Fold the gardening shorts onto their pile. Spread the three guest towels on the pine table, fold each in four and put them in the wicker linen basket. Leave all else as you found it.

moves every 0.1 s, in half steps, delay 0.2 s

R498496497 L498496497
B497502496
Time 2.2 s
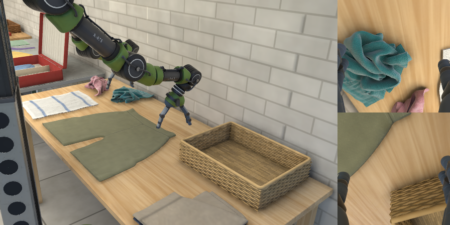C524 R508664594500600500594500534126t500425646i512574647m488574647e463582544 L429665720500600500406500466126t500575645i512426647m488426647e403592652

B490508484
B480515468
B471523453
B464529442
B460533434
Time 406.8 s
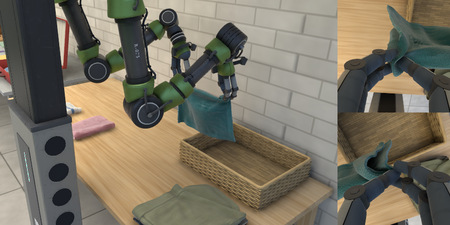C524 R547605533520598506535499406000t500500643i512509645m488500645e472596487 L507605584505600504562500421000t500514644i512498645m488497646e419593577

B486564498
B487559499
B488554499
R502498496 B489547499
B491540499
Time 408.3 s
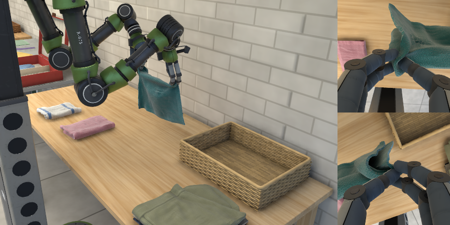C524 R506605566520598506534499406000t500500643i512509645m488500645e433596518 L467605617505600504561500421000t500514644i512498645m488497646e381593609

hold
hold
hold
hold
hold
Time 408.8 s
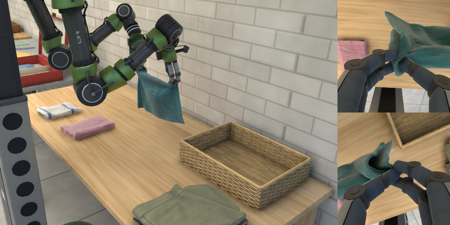C524 R505605567520598506534499406000t500500643i512509645m488500645e433596518 L466605618505600504561500421000t500514644i512498645m488497646e381593609

hold
hold
hold
hold
hold
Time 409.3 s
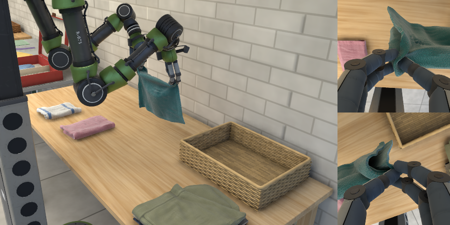C524 R505605567520598506534499406000t500500643i512509645m488500645e433596518 L466605618505600504561500421000t500514644i512498645m488497646e381593609

hold
hold
hold
hold
hold
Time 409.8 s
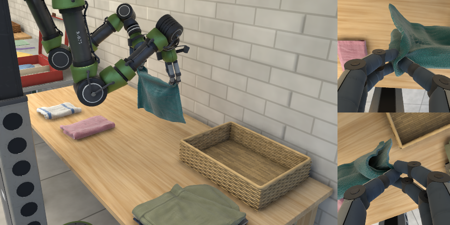C524 R505605567520598506534499406000t500500643i512509645m488500645e433596518 L466605617505600504561500421000t500514644i512498645m488497646e381593609

hold
hold
hold
hold
hold
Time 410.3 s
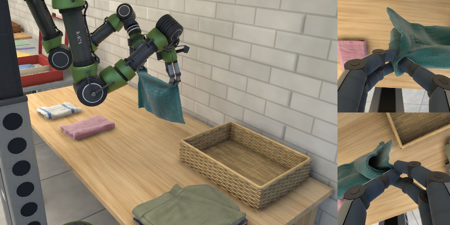C524 R505605567520598506534499406000t500500643i512509645m488500645e433596518 L466605618505600504561500421000t500514644i512498645m488497646e381593609

hold
hold
hold
hold
hold
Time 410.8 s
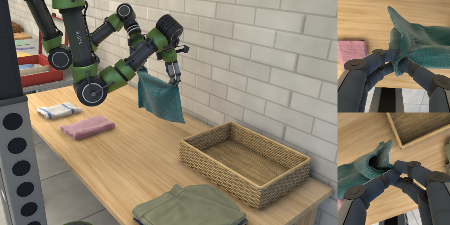C524 R505605567520598506534499406000t500500643i512509645m488500645e433596518 L466605618505600504561500421000t500514644i512498645m488497646e381593609

R496500505 L495500503500498500500
R495504511501500502500 L494504509500496500500
R494508516502498503500 L493508514500492500500
R494510520501494504500 L492510520500490500500
R494514523499492506500 L491514523500488500500
R493518526500492507500 L490518525500488500500
